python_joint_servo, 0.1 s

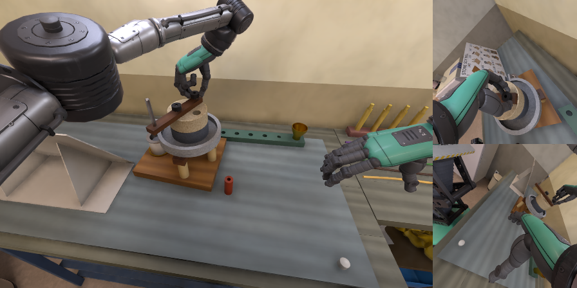R joints 78 81 -70 115 121 -75 -60, 384 -245 216, 0 0 -100, -1 100 0, 96, tips 15 -27 114, 21 120 115, 4 120 116, -13 121 113, -28 117 92. L joints 106 4 -102 41 74 -112 121, 619 147 266, 0 0 -100, 3 -100 0, 19, tips 16 -28 124, 24 -62 125, 6 -63 125, -9 -40 60, -21 -39 54. Torso joints 279. Base. Head 8 38. Camera 124 11 539, 72 11 -68, 14 -99 -1
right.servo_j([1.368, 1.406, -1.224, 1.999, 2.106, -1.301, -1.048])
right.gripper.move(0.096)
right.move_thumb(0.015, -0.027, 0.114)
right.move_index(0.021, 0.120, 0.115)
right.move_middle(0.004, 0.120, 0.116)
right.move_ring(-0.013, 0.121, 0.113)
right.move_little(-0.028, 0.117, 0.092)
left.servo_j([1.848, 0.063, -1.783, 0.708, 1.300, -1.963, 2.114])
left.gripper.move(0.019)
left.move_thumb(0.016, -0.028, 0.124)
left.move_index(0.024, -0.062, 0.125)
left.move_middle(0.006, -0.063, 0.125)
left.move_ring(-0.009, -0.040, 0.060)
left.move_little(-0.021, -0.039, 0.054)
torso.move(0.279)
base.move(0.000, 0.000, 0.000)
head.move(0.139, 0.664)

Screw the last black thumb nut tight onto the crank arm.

right.servo_j([1.368, 1.406, -1.224, 1.999, 2.105, -1.301, -1.047])
right.move_thumb(0.015, -0.028, 0.114)
right.move_middle(0.004, 0.121, 0.116)
right.move_little(-0.029, 0.118, 0.092)
left.servo_j([1.906, 0.248, -1.810, 1.066, 1.270, -1.813, 1.963])
left.gripper.move(0.004)
left.move_thumb(0.015, -0.034, 0.123)
left.move_index(0.023, -0.058, 0.124)
left.move_middle(0.006, -0.059, 0.123)
left.move_ring(-0.009, -0.040, 0.058)
left.move_little(-0.021, -0.040, 0.052)
head.move(0.136, 0.662)
